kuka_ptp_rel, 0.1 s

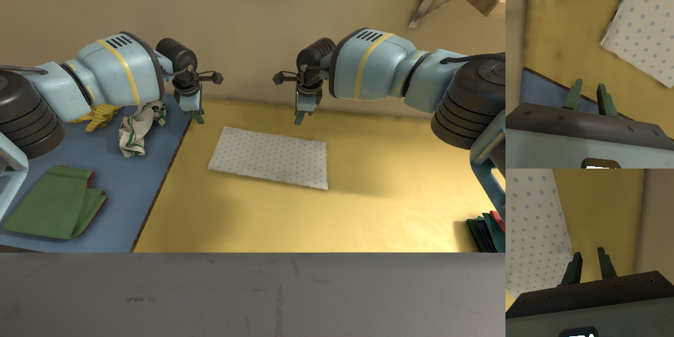R joints 118 15 -109 55 -85 69 -44, 676 -153 66, 14 -1 -99, 99 -10 14, 30. L joints 115 21 -100 59 -93 71 -47, 678 175 68, 16 -1 -99, -98 -6 -16, 28. Torso joints 388. Base. Head 0 58. Camera 190 0 516, 53 0 -85, 0 -100 0

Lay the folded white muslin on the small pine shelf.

R: PTP_REL {A1 0.08, A2 -0.23, A3 -0.04, A4 -0.01, A5 0.10, A6 0.32, A7 2.61}
L: PTP_REL {A1 0.24, A2 0.75, A3 -0.14, A4 2.67, A5 -0.50, A6 -0.01, A7 4.02}
L: GRIP(31.4)
